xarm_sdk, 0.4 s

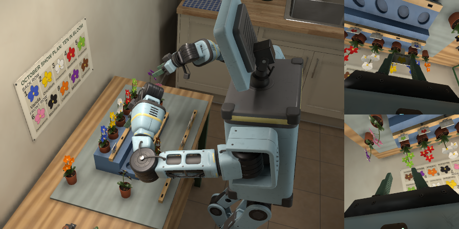R 497 -283 1132, 74 -6 -67, 8 100 0, 53. L 520 25 1074, 51 0 -86, 0 100 0, 46. Base. Camera 38 1064 2124, 20 -72 -66, -96 -29 2
right.set_servo_cartesian([496.9, -283.4, 1131.6, -179.8, 48.3, 175.7])
right.set_gripper_position(406)
left.set_servo_cartesian([519.6, 24.8, 1073.6, -179.8, 30.4, -179.7])
left.set_gripper_position(352)
base.move(0.0, 0.0, 0.0)

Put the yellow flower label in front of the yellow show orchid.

right.set_servo_cartesian([494.5, -281.3, 1133.5, -179.6, 48.5, 175.8])
left.set_servo_cartesian([517.3, 26.6, 1075.3, -179.6, 30.6, -179.7])
left.set_gripper_position(336)
base.move(15.5, -9.3, 0.0)
